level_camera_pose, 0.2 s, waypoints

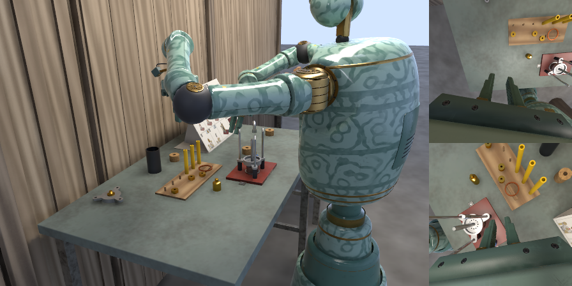R 61 491 1425, -30 91 -30, -71 0 70, 19. L -110 322 1081, 0 100 0, 68 0 73, 26. Base. Camera 654, -1 36 93, 100 4 0
R515623606470591470429500570019 L473580520500600500568500573026 B500500500

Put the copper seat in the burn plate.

R508633606461584462431500572019 L473580520500600501568500573026
